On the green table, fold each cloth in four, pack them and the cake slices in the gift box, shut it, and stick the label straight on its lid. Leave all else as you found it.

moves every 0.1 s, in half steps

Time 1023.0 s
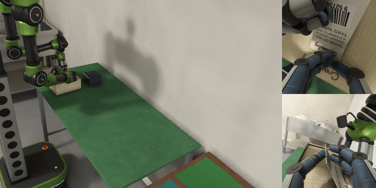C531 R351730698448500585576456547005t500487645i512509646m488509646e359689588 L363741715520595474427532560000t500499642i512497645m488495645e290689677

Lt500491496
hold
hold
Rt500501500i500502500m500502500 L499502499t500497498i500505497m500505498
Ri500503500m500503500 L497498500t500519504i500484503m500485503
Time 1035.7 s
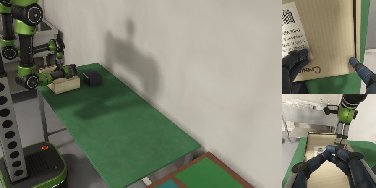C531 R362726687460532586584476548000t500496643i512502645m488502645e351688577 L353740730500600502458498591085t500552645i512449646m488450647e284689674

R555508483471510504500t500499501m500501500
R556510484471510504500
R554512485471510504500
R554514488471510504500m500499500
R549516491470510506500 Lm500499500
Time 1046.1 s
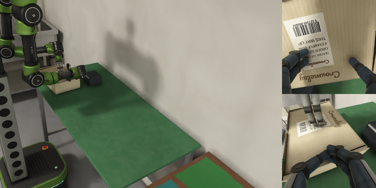C531 R380739682469561573592499540000t500494644i512503646m488503645e357689586 L356740718501600505457496590085t500552645i512450647m488449646e280688675

L513504515
L513504515503498503500
L513504515
L515506513m500501501
L514506512501500501500i500502500
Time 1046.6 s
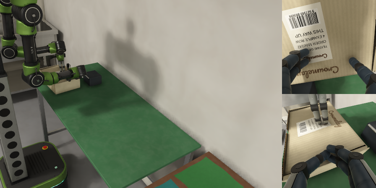C531 R380739682469561573592499540000t500494644i512503646m488503645e357689586 L359740721500600505457495590085t500552645i512451647m488449647e285689676

L509506510
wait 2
Li500499500
Lm500503500
hold
Lm500504500
R497504497 L501502501i500498500m500504501
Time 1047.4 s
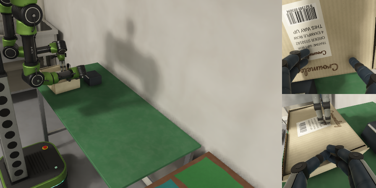C531 R380739682469561573592499540000t500494644i512503646m488503645e357689586 L360740722500600504458496591085t500552645i512451647m488448646e286689676

R499498496 L500496500
R499486496 L500486500m500505501
R500474497m500499500 L500474500
R500466497t500502500 L500468497m500500499
R499470496 L497470497m500498499
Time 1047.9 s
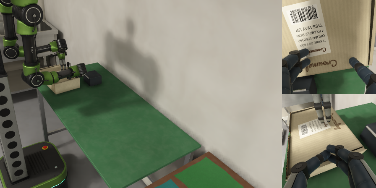C531 R380736682469562572592500540000t500494645i512503646m488503646e356689586 L360737722499600505458495590084t500552645i512450647m488452647e286689677

R499478496 L497478497
R499488499t500502499m500498499 Lm500498500
hold
hold
Ri500498499
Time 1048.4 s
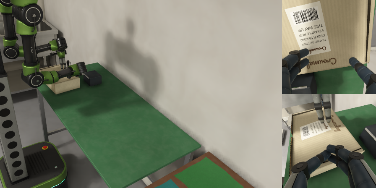C531 R380733682468561572592500540000t500495645i512504646m488503646e356689586 L360734722499600505457495590085t500552645i512450647m488450647e287689677

hold
Rt500501500i500499500m500499500 L499498499
R497492497503506500500t500490502i500510502m500510502 L497490500501500499500
R500484494503514500500t500475503i500529503m500528503 L496480501503500497500
R505472490506524500500t500457501i500542501m500542501 L491466502505500493500
R511464485506530500500i500533499m500533499 L486456505505500490500
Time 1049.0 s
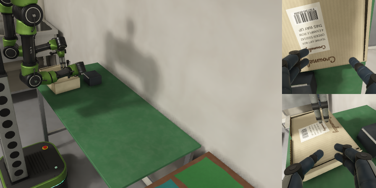C531 R381731681473560575594499534037t500472648i512527649m488526649e353689583 L360732723500600507457494590085t500552645i512450647m488450647e286689676

R515458481508532500500t500476497i500524497m500525497 L483450508506500489500
R519458480508532500500t500490498i500512498 L480448510506500489500
R522458480507532499500m500507499 L478448512508502490500
R524458478506530500500 L475448514508502490500
R528462474506528500500 L474452519508500490500
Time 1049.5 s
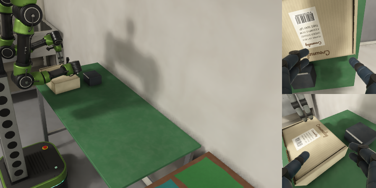C531 R385723678490557582599498514084t500449645i512550647m488550647e344687576 L357722725508599511457494590085t500552645i512450647m488450647e281688674

R531466472506524500500 L472456520508500490500
R535468470506522500500 L469462523508500490500
R538470471506520500500 L469464523506500492500
R537472469503520500500 L469466526506500492500
R538474471503518500500 L469468526505500493500
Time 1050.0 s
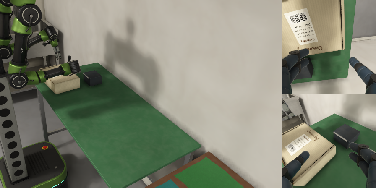C531 R393716672504554584600499497084t500449645i512550647m488550647e337685575 L351713730515598515457492590085t500552645i512450647m488450647e276687670

R540474469503516500500 L468470527505500493500
R540476469503516500500 L468470527506500495500
R540476469503514500500 L468470527506500495500
R540476469503514500500 L468470527506500495500
R541476468503514500500 L468472527505500493500
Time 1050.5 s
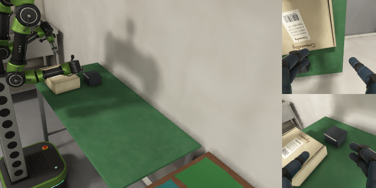C531 R402710665514552584599499484084t500449645i512550647m488550647e334685578 L344706736520596519457491590085t500552645i512450647m488450647e274686665

R541478468503514500500 L468472527506500495500
R542478469503514500500 L468472527506498495500
R541478471503512500500 L469472528506498495500
R534480475503510500500 L473476524
R526484479501508499500 L479482519503500497500
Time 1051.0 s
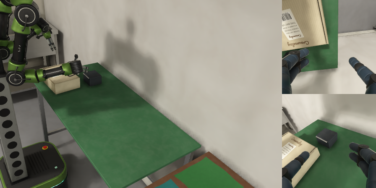C531 R411705659522550584597500475084t500449645i512550647m488550647e334685582 L337700742524595522456490589085t500552645i512450647m488450647e275685661

R516490488 L487490509
L493494504501500499500
hold
hold
R499500499
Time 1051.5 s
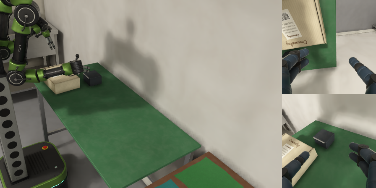C531 R413704657524550583596500473084t500449645i512550647m488550647e335686583 L336699744524594523456490589085t500552645i512450647m488450647e276685660

hold
hold
hold
hold
hold
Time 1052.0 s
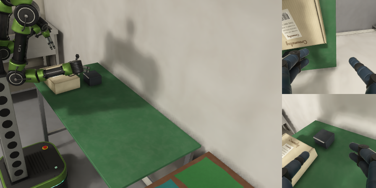C531 R413704657524550583596500473084t500449645i512550647m488550647e335686583 L336699743524594523456490589085t500552645i512450647m488450647e276685660

done
